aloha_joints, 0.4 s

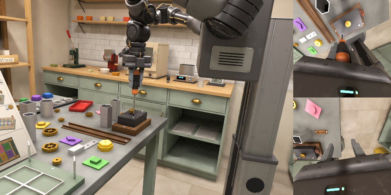R joints 111 44 -127 115 -64 5 -23, 470 -330 182, 0 0 -100, 0 -100 0, 56. L joints 115 -7 -114 115 -56 11 -23, 377 -15 217, 0 0 -100, -81 -59 0, 29. Torso joints 874. Base. Camera 161 867 388, 18 -95 -24, -98 -20 7
[2.002, -0.125, -1.990, 2.015, -0.973, 0.199, -0.407, 0.26, 1.938, 0.768, -2.214, 2.006, -1.116, 0.084, -0.397, 0.51, 0.874, 0.000, 0.000, 0.000]

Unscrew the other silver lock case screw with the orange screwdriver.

[1.958, -0.108, -1.933, 2.009, -1.050, 0.188, 0.532, 0.00, 1.941, 0.769, -2.214, 2.007, -1.118, 0.086, -0.397, 0.51, 0.873, 0.000, 0.000, 0.000]
